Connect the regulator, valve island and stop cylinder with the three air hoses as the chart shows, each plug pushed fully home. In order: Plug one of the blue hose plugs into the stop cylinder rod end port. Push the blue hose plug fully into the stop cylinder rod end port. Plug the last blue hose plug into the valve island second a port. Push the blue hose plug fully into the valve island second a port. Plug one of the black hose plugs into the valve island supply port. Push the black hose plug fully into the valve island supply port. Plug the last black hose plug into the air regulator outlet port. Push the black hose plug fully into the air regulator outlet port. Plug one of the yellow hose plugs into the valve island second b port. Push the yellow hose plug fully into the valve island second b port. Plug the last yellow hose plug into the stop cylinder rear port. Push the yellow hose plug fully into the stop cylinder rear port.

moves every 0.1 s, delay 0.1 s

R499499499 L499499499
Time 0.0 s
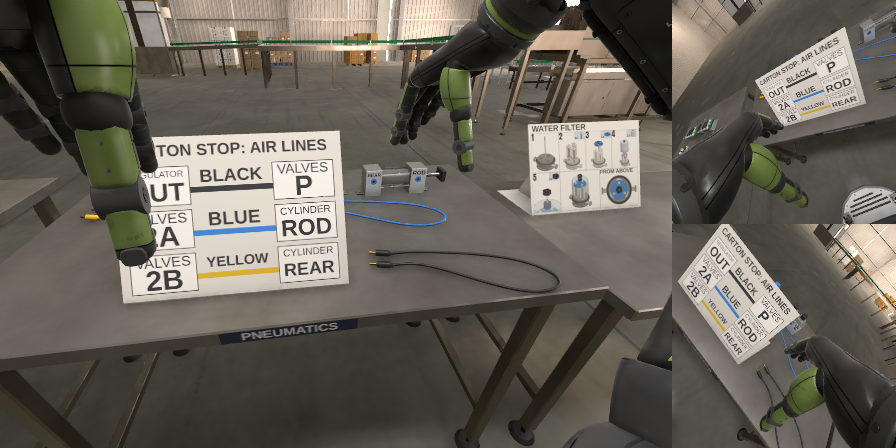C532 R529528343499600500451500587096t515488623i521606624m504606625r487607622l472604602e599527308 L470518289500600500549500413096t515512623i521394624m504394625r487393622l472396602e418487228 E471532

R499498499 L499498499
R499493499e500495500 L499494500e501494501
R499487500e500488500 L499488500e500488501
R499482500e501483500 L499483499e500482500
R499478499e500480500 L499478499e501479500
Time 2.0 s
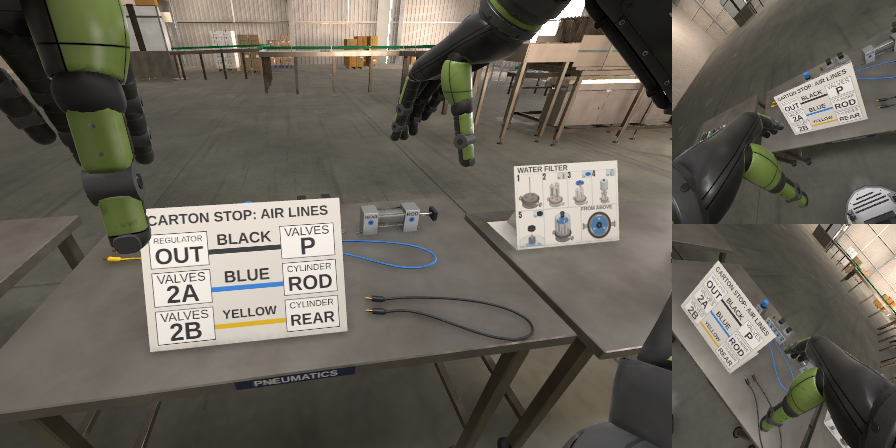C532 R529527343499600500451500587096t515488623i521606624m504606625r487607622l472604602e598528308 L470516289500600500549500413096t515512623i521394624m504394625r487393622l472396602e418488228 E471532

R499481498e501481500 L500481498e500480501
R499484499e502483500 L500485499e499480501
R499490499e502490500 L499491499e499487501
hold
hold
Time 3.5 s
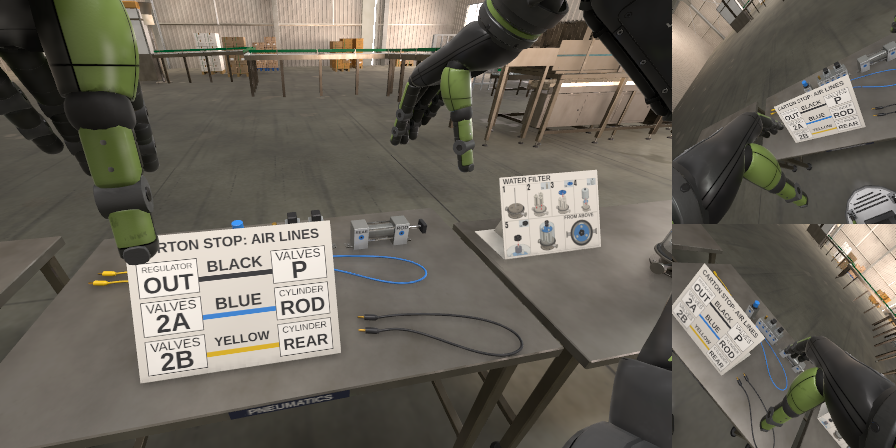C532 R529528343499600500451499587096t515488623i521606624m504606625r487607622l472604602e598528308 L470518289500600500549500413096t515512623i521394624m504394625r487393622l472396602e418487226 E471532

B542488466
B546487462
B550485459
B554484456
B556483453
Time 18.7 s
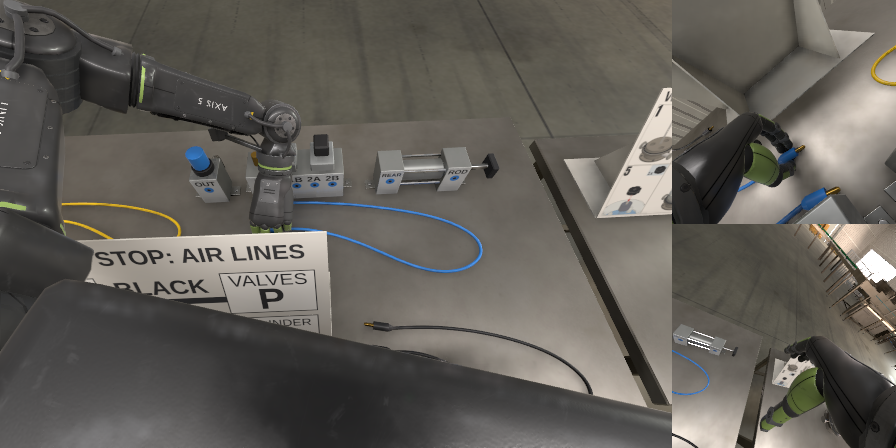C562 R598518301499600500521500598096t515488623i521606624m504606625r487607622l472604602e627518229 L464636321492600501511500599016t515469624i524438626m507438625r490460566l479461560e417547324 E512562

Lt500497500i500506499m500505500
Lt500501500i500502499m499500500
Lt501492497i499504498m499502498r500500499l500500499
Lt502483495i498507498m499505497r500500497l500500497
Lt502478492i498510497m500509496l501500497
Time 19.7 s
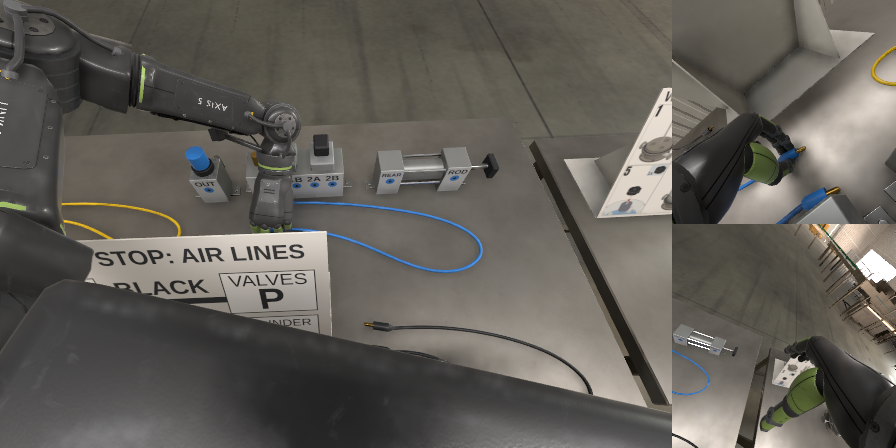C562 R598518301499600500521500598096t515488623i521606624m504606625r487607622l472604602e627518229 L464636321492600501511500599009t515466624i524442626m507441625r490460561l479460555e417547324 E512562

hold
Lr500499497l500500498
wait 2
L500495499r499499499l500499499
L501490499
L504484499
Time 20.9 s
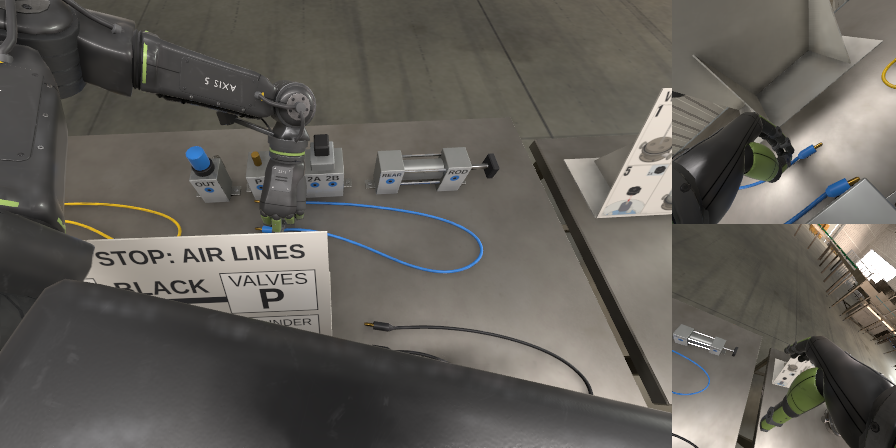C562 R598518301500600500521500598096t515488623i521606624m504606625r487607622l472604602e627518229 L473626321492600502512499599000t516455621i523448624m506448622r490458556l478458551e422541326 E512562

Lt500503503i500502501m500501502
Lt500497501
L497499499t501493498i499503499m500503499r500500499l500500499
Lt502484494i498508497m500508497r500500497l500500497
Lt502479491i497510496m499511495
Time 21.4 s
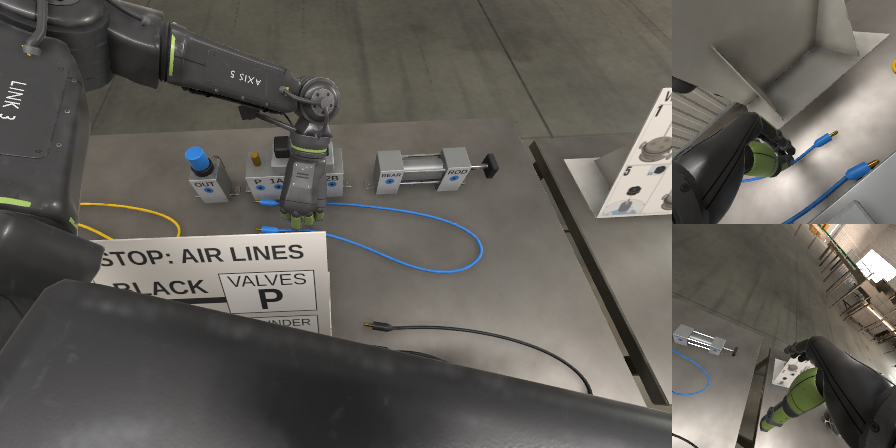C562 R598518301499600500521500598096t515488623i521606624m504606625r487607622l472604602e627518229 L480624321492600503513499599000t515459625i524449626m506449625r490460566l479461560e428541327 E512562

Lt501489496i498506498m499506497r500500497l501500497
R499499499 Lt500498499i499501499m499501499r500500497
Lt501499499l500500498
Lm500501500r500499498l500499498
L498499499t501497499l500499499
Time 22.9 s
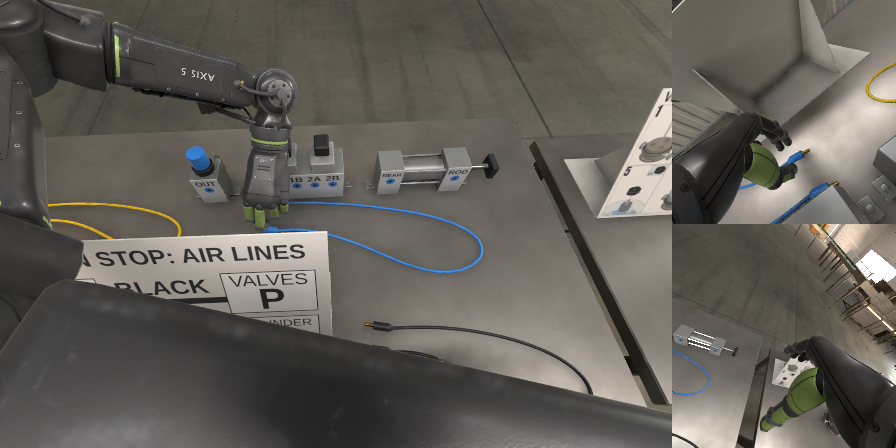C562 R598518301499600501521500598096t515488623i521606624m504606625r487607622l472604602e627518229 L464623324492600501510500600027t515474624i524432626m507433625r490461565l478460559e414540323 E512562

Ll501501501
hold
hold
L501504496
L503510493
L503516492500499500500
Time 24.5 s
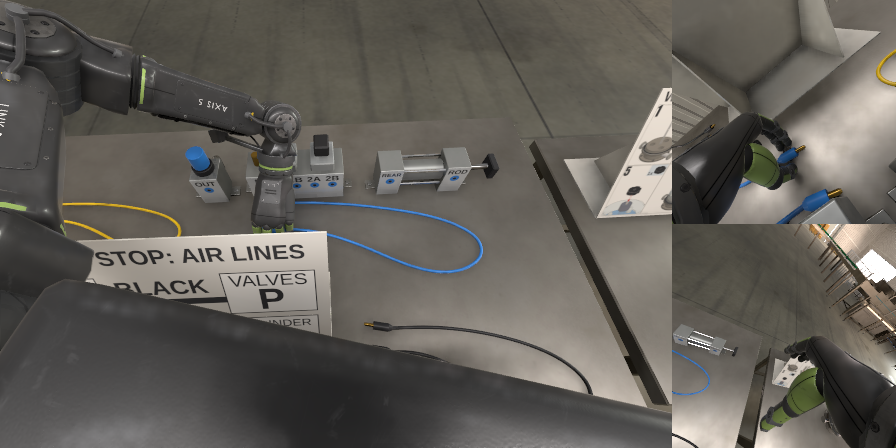C562 R598518301499600500521500598096t515488623i521606624m504606625r487607622l472604602e627518229 L465636321492600501509500600026t515474624i524432626m507433625r490460566l479461560e417547324 E512562

Lt500496500i500506500m500504500
Lt499496500i500504500m500504500
Li500504500m500504500
Lt500496500i500505500m500504500
Lt500496500i500505500m500504500
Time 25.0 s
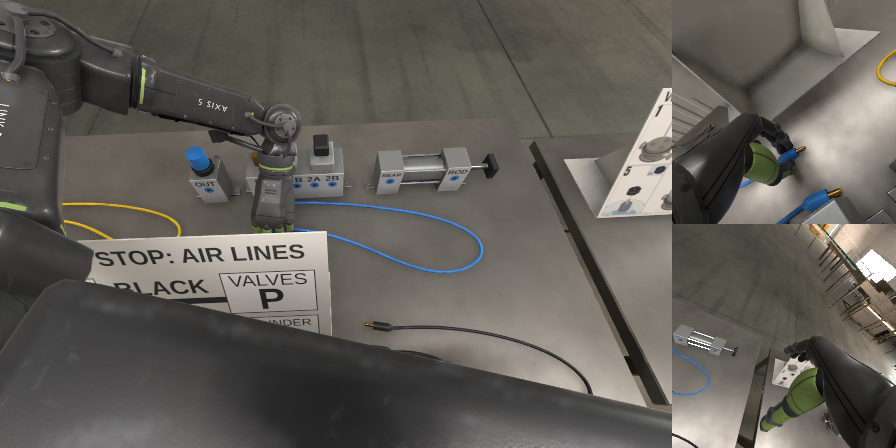C562 R598518301499600500521500598096t515488623i521606624m504606625r487607622l472604602e627518229 L465636321492600501509500600013t515468624i524440625m507439625r490460566l479461560e417547324 E512562

Lt500499500i499500500m500499500
L499500500t501492498i499503499m499503499r500500499l500500499
Lt502484494i498507497m499506497r500500497l500500497
Lt502479492i498511496m499510496
Lr500500497l501500497
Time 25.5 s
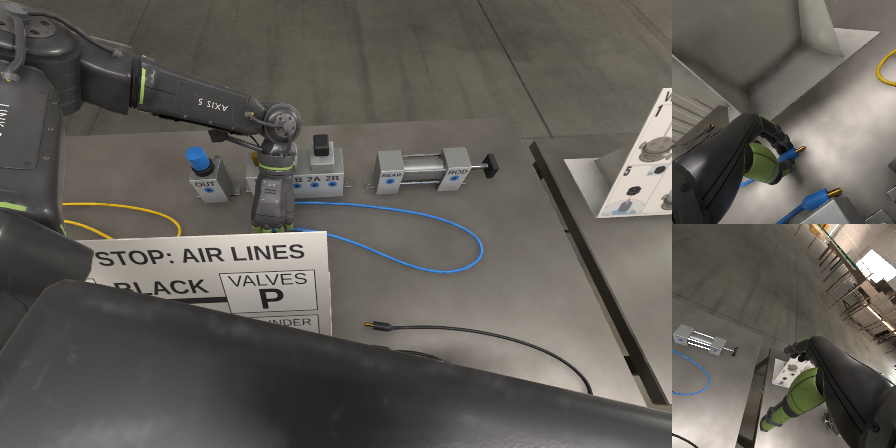C562 R598518301499600500521500598096t515488623i521606624m504606625r487607622l472604602e627518229 L465636321492600501509500600010t515466624i523441626m506440625r490460564l479461558e417547324 E512562

Li498512496m500510496r500500497l501499497
hold
Lr500500497l500500498
Lr500500497l500500498
hold
hold
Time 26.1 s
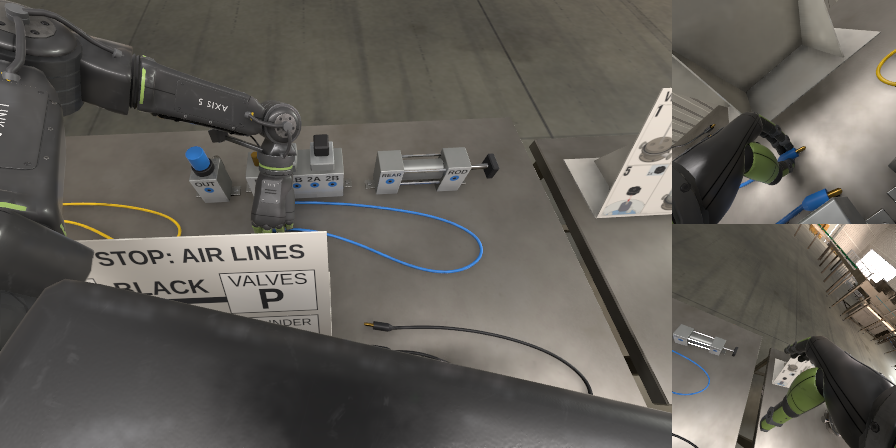C562 R598518301499600500521500598096t515488623i521606624m504606625r487607622l472604602e627518229 L465636321492600501509500600009t515466624i523442626m507441625r491460559l479461554e417547324 E512562

Lr499499498l500499499
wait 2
L499496499r500498499l500499499
L500490499
L502483499e501488500
L505479500
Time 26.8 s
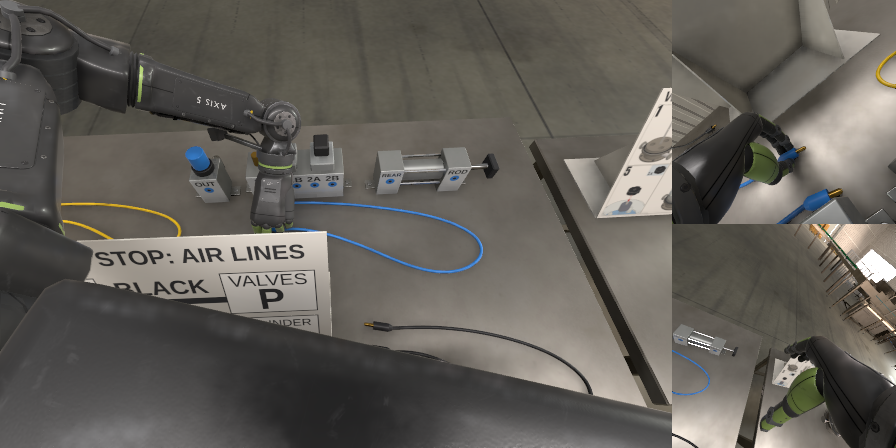C562 R598518301499600500521500598096t515488623i521606624m504606625r487607622l472604602e627518228 L465634321492600501509500600009t515466624i523442626m507441625r490458556l478459551e417546324 E512562

L515479500500501500500
L526481500501502500500
L538487502502502500500
L547492502501502500500
L551495502501503500500
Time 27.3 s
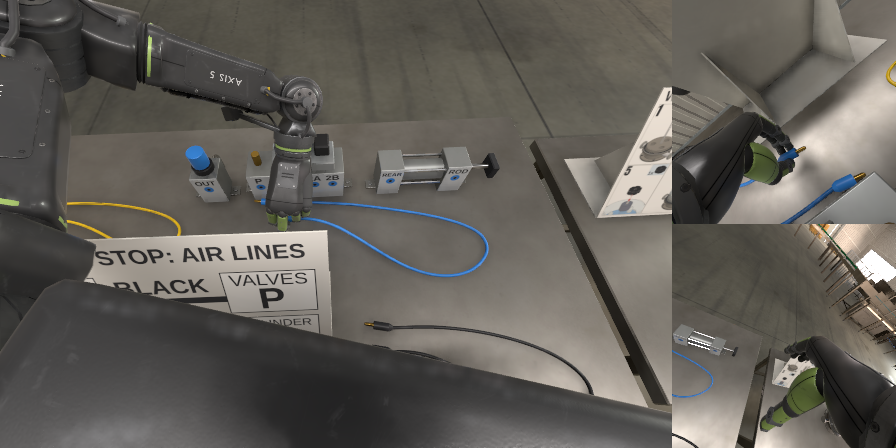C562 R598518301500600501521500598096t515488623i521606624m504606625r487607622l472604602e627517229 L477624322492600503511498599009t515466624i523442626m507441625r490458556l478459551e425541326 E512562

L552496502502503499500
L553497502503503499500
L553497501502503499500
L552496502502504499500
L552496502503504498500
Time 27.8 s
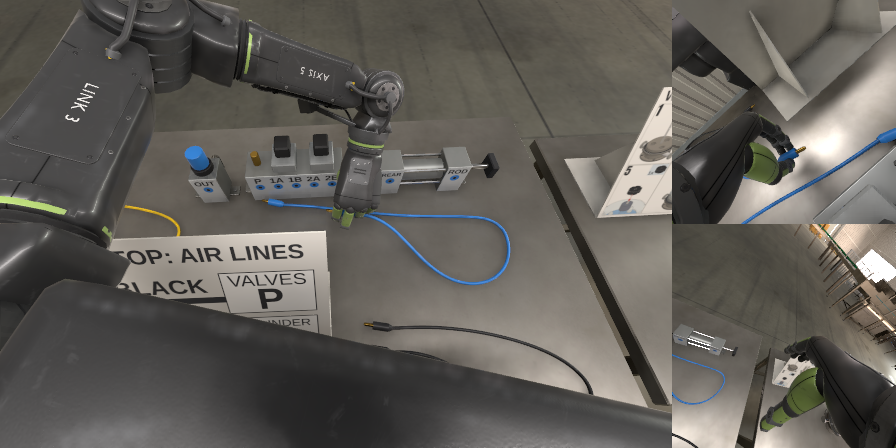C562 R598518301499600500521500598096t515488623i521606624m504606625r487607622l472604602e627517229 L506622323492600505516496599009t515466624i523442626m507441625r490458556l478459551e451544329 E512562

L551497502503505498500
Re500499500 L548497502504507498500e547516486
L542497502507511497500e538518485
L535497503511516496500e532513485
L527498504513521493500e522511490
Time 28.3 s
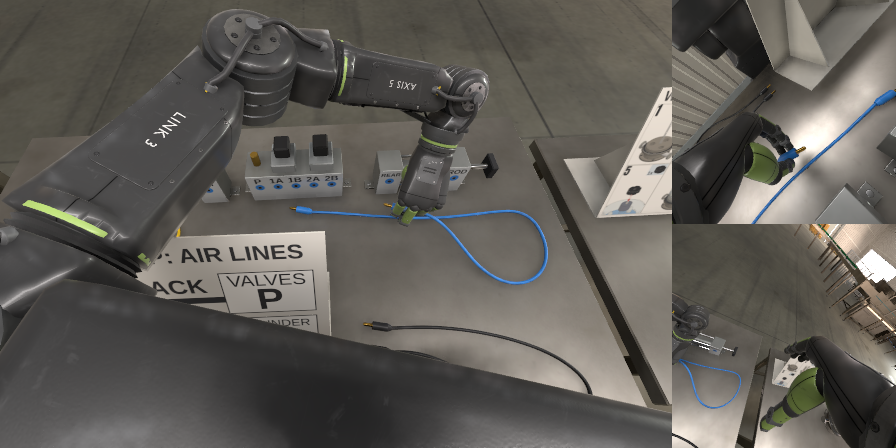C562 R597518301499600500521500598096t515488623i521606624m504606625r487607622l472604602e626517228 L533621325496599513529489595009t515466624i523442626m507441625r490458556l478459551e477551323 E512562

L521499504515526491500e510511495
L518499505515528489500e500514498
L518497506514529487500e495514500
L517499507513529485500e490507504
L517500507511529484500e487503506
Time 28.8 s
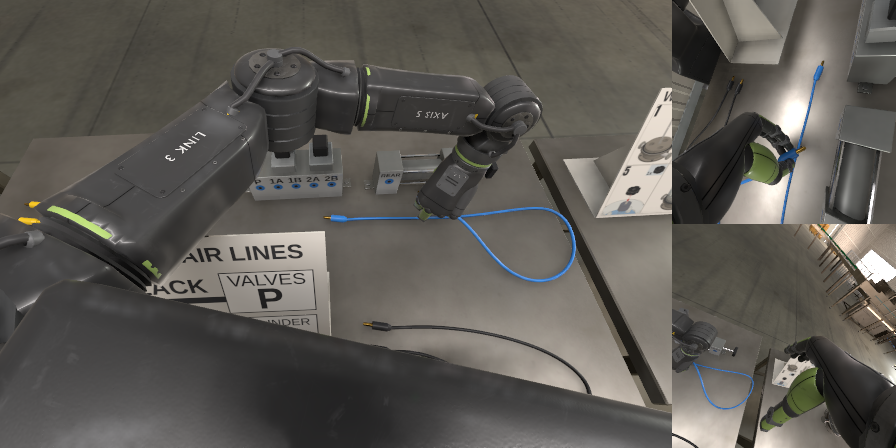C562 R597518301499600501521499598096t515488623i521606624m504606625r487607622l472604602e627517229 L548621328525591533563459565009t515466624i523442626m507441625r490458556l478459551e481558321 E512562

L517499507509529484500e485511505
L517500507508528483500e482514505
L514503508505525485500
L511505508503521487500
L508509507502515490500
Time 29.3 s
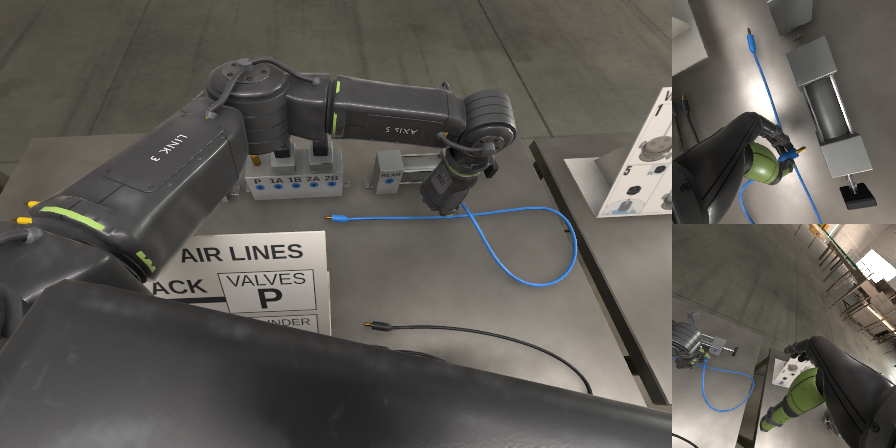C562 R597518301499600500521500598096t515488623i521606624m504606625r487607622l472604602e627517229 L559621332566572522569431520009t515466624i523442626m507441625r490458556l478459551e472562324 E512562

L505511505501509494500
L501510503500504497500
L499507501t501481493m499510495r500499499
hold
L499500499
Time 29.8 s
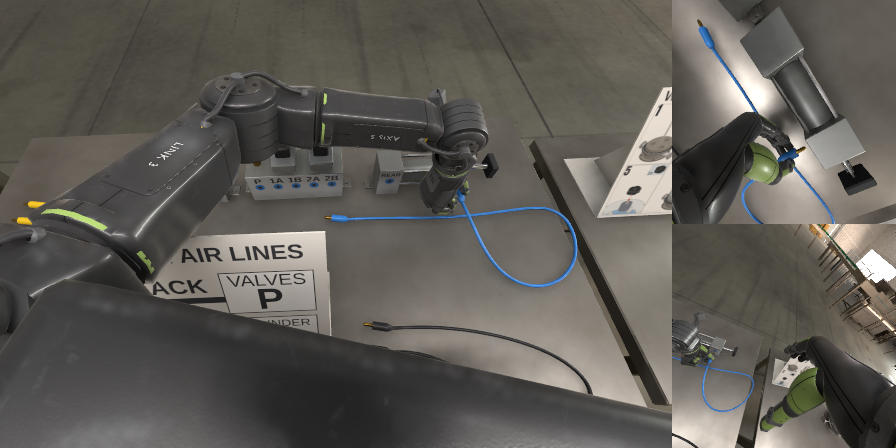C562 R597518301499600500521500598096t515488623i521606624m504606625r487607622l472604602e627517229 L562626335576564512564423508009t515466624i523442626m507441625r490457556l478459551e469566324 E512562

hold
hold
L498498501
L498498503499500500500
L498497505498499500500
L498497506
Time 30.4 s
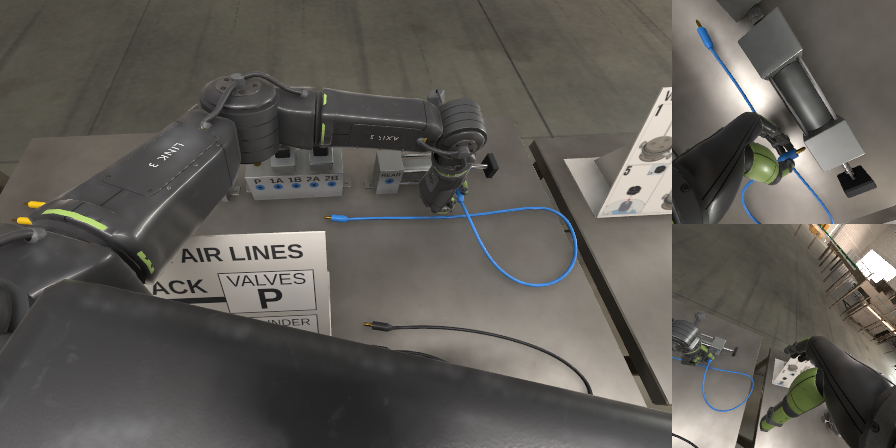C562 R597518301499600501521500598096t515488623i521606624m504606625r487607622l472604602e627517229 L562626336576564511564423509009t514466624i523442626m506441625r490457556l478459551e469566324 E512562

L498498505499499500500
L498499504
hold
hold
hold
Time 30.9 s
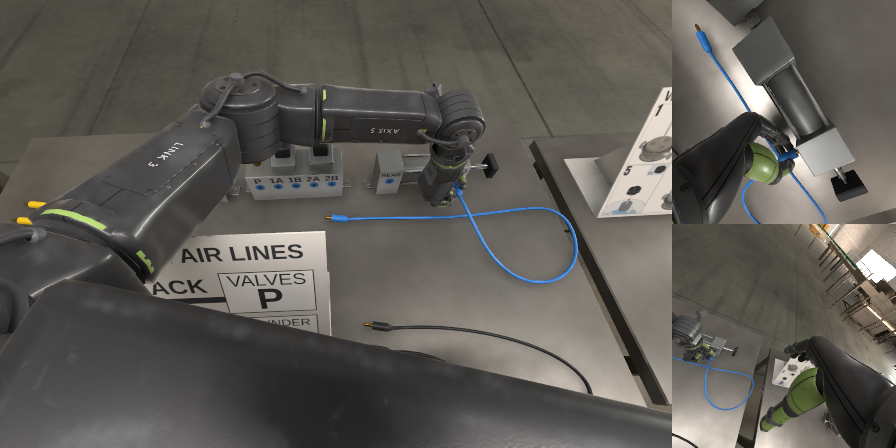C562 R597518301499600500521500598096t515488623i521606624m504606625r487607622l472604602e627517229 L562626339576565511564424511009t514466624i523442626m506441625r490457556l478459551e469566324 E512562

L499498501
L499498504
L499498505
L498498507
L498498508
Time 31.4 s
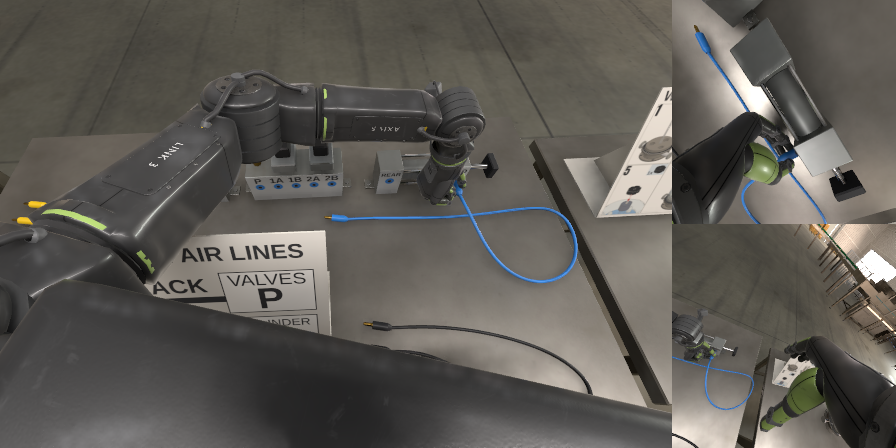C562 R597518301499600501521500598096t515488623i521606624m504606625r487607622l472604602e627517229 L562625340576565511564424511009t514466624i523442626m506441625r490457556l478459551e469566324 E512562

L499498508t504482494i499511495
L499498506
hold
hold
L499498500t502486495i498508497m499508496
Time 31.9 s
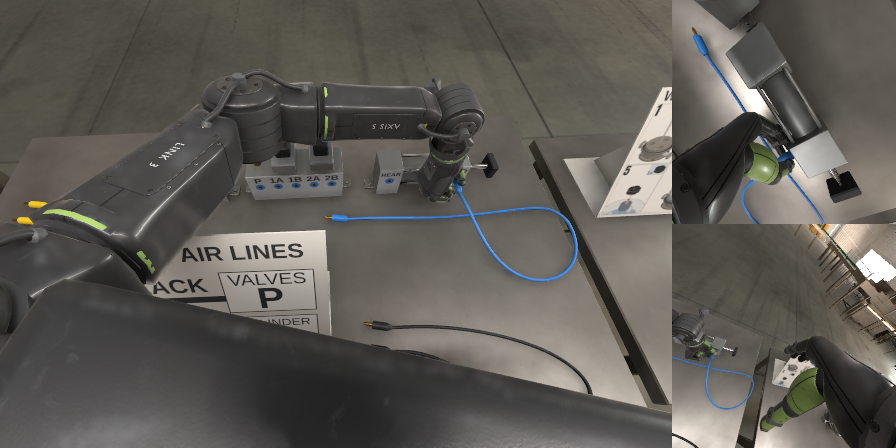C562 R597518301499600500521500598096t515488623i521606624m504606625r487607622l472604602e627517229 L562626341576565510564424511009t514466624i524442625m506441625r490457556l478459551e469566324 E512562

L499498497t501495499i499503499m500503499
L499498496502500499500t500501500i500499500m500499500
L500499494503501499500t500503500i500497500m500497500
L501500492503501500500t499503500i500496500m500496500
L502500491504501500500t499503500
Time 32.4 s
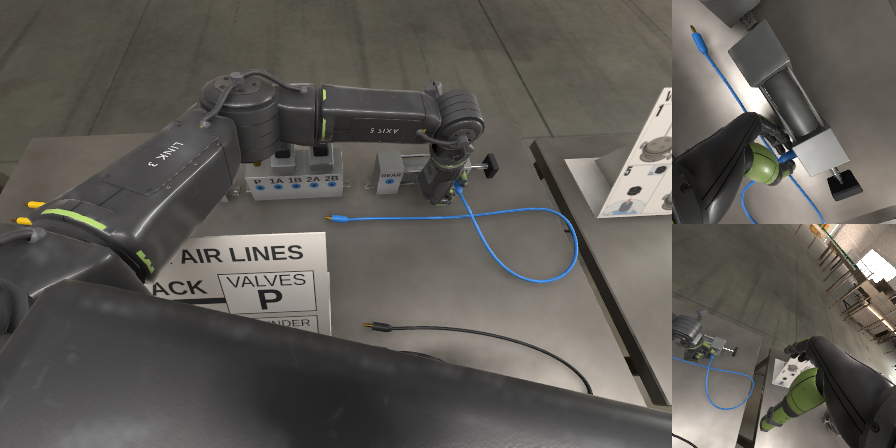C562 R597518301499600500521500598096t515488623i521606624m504606625r487607622l472604602e627517228 L562626339576564512563423509014t514468624i524440625m506439625r490457556l478459551e469566323 E512562

L501500493504501500500
L500500495503501500500t500501500
hold
Li500499500r500501502l501502502
Lt501500500r500502506l501502506
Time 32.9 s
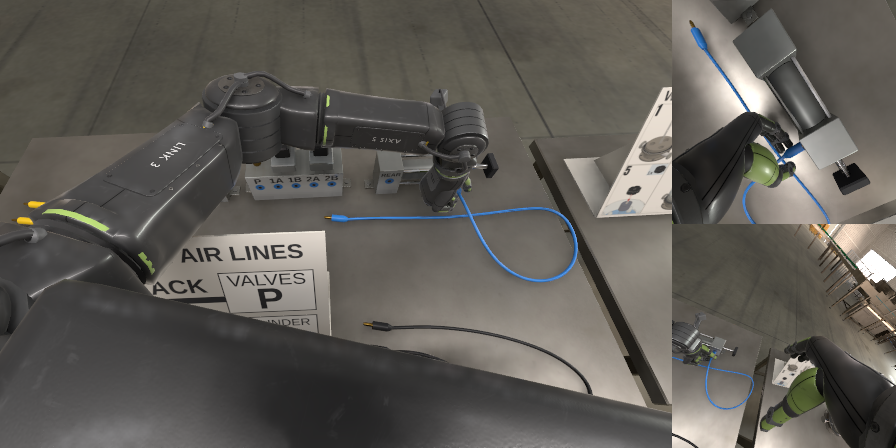C562 R597518301499600501521500598096t515488623i521606624m504606625r487607622l472604602e627517229 L563626337576563514564423504019t514470624i524437625m506437625r490457556l478459551e469566324 E512562

Lm500499500r500501505
Lt501495500i500505500m500505500r500502508l500501506
Lm500505500
Li500505500
Lt500496500i499499500m500505500
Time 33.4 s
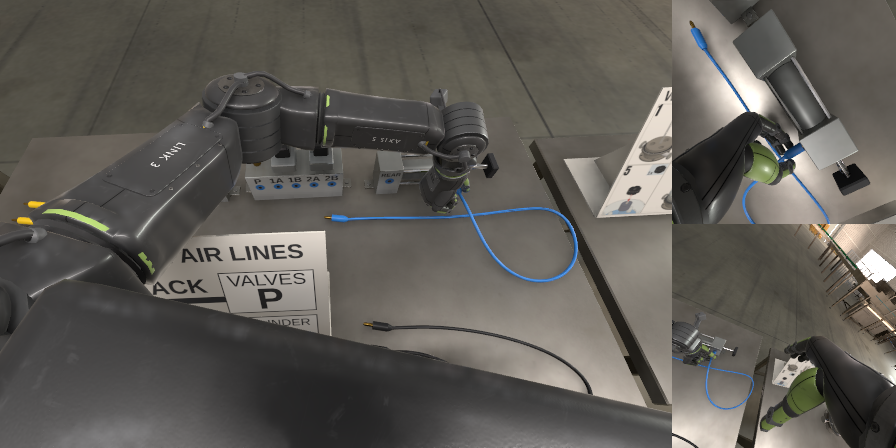C562 R597518301499600500521500598096t515488623i521606624m504606625r487607622l472604602e627517229 L563626337576563514564423504012t515467624i524440626m506441625r490460565l479461559e469566324 E512562

Lt500501500m500505500
Lm500505500
Lt500498499i500502499m500501499
Lt502483494i499509497m499506496r500499499l500499499
L499499500t503475491i498513496m499510495r500500497l501500497
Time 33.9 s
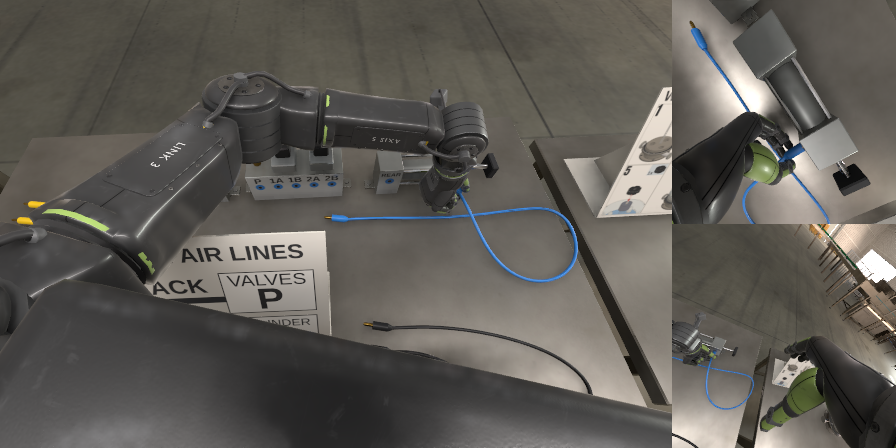C562 R597518301499600500521500598096t515488623i521606624m504606625r487607622l472604602e627517229 L563626337576563514564423504010t515467624i524439625m506444625r490460566l479461559e469566324 E512562

L499499503t503474490i498513496m499511495
L498498505t504471488i498515495m499512494r500500497l501499497
L498498505t505467484i497517493m499514492r500500497l501500497
Lt507463480i496520491m500517490l500500498
Lt508460477i496523490m501519489r500500497l500500498
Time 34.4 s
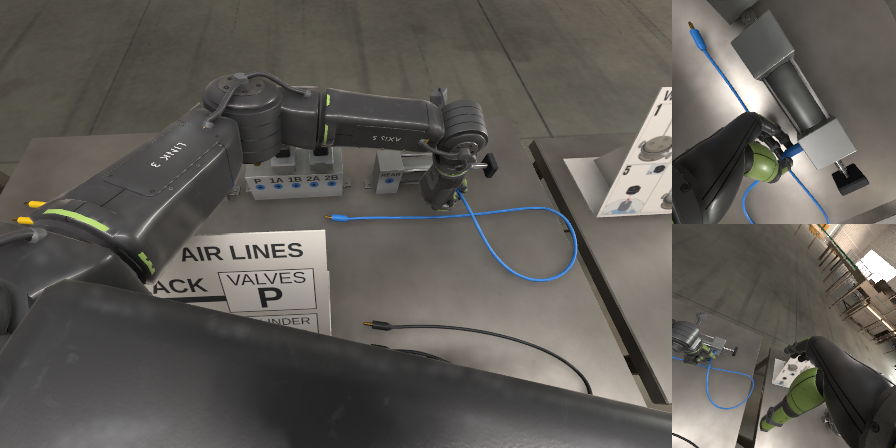C562 R597518301499600501521500598096t515488623i521606624m504606625r487607622l472604602e627517229 L563626338576563514564423504004t512462623i523440625m502446624r491460561l479461555e470566324 E512562

Lt510457473i497525488m503520488l500500498
Lm500520487r499500497l500499498
Li498526488m499521487r499499498l500499498
L498498506t509457473
L499497508r500499499l500499499
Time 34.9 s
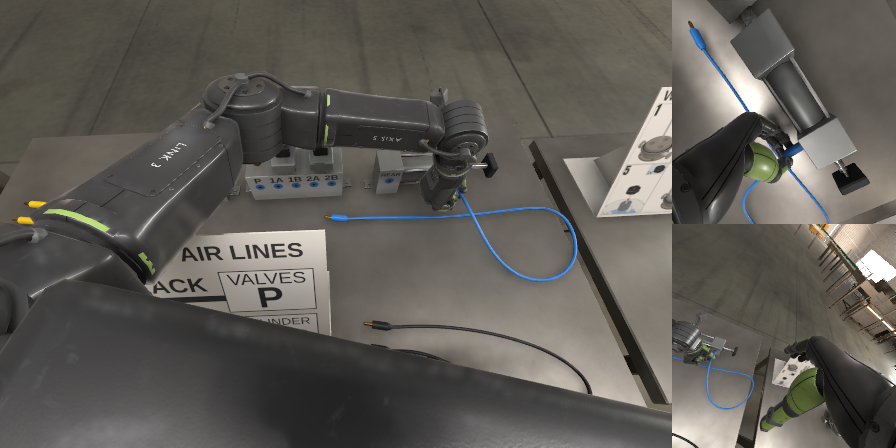C562 R597518301499600501521500598096t515488623i521606624m504606625r487607622l472604602e626517229 L563626338576563513564423504003t513461623i524440625m506446624r490460558l479460552e470566324 E512562

L499497510
L498497512
L498497515502499500500r500499499l500499499
L498497516
hold
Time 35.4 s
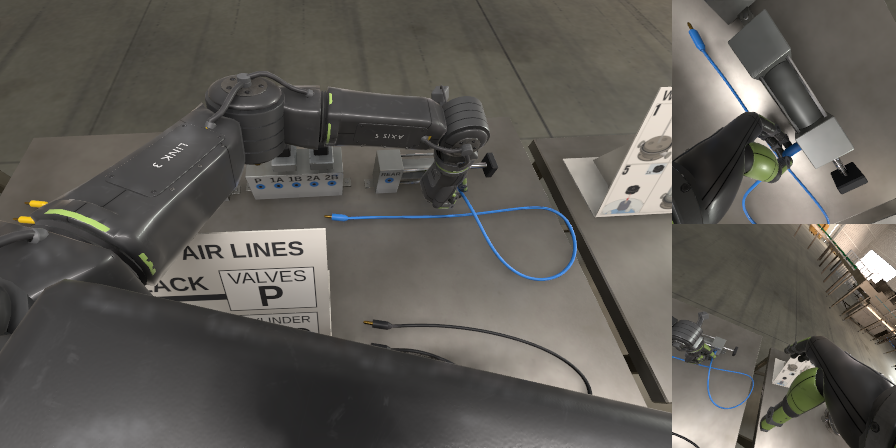C562 R597518301499600501521499598096t515488623i521606624m504606625r487607622l472604602e627517230 L564626339576564512564423504003t513461623i523439626m505446624r490459557l478458551e471566325 E512562

Lt509457473r500498499
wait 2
L497497514
L496497513
L496497515
L496498516
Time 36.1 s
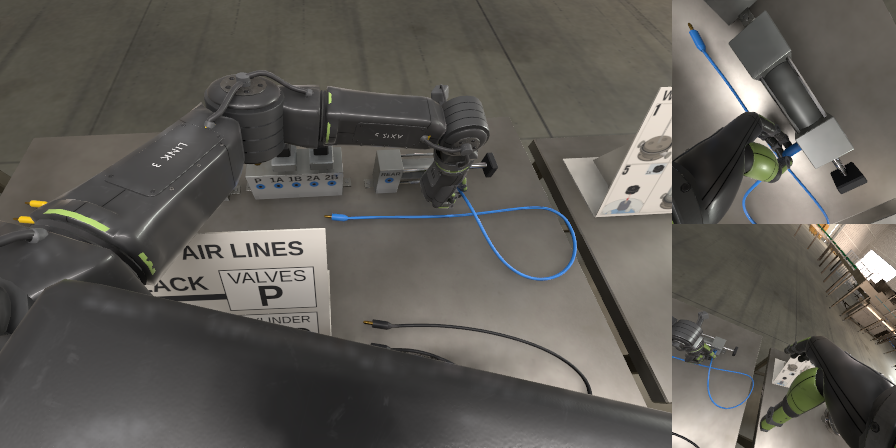C562 R597518301499600501521499598096t515488623i521606624m504606625r487607622l472604602e626517230 L564626339576564513564423504003t513461623i523439626m505446624r490457556l478458550e470566325 E512562

hold
hold
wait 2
L496498514
L496499513
L496499515
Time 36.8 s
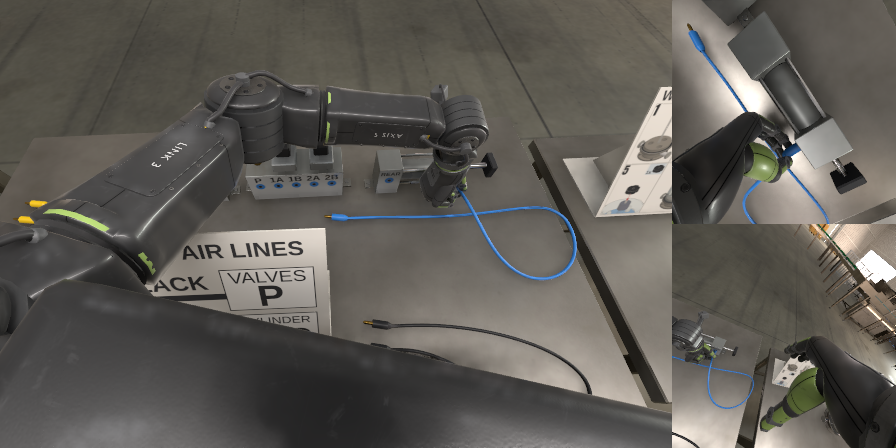C562 R597518301499600501521499598096t515488623i521606624m504606625r487607622l472604602e626517230 L564626339576564512564423504003t513461623i523439626m505446624r490457556l478458550e470566325 E512562

L497498516
hold
hold
hold
hold
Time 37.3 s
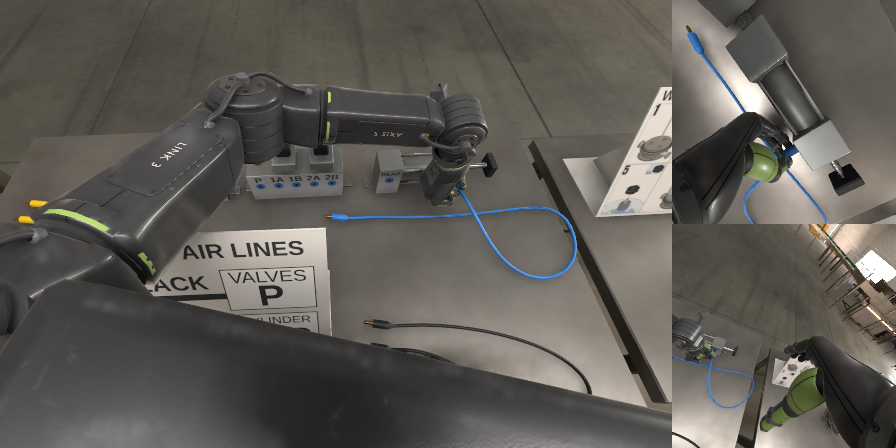C562 R597518301499600501521499598096t515488623i521606624m504606625r487607622l472604602e627517230 L563626341576564512564423504003t513461623i523439626m505446624r490457556l478458550e470566325 E512562

L498498507t509458474
L498498500t507468483i497520491m500515491r500501502l500501501
L498499499t504490496i500507497m500501498r500502506l501501503
L498500500t502507501i501498500m501491501r500501506l501502508
L497500499t502510501i502497500m501490501r500502508l500502505
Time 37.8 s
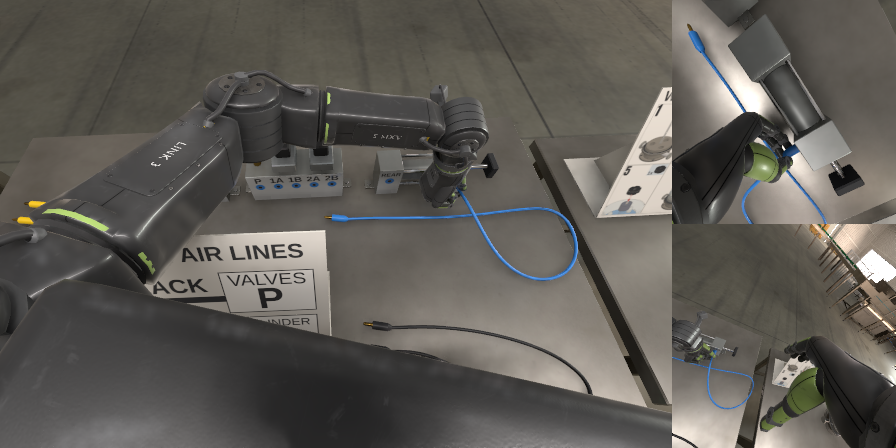C562 R597518301499600500521500598096t515488623i521606624m504606625r487607622l472604602e626517229 L563626339576563514564423504004t513462623i522439626m505445624r490458558l478459552e470566324 E512562

Lt502510501i501496500m501490501
L498500499t502507501i501498500m501496501l500500502
Lt500502500i500499500
Lt500499500m500501500
Ll500500501
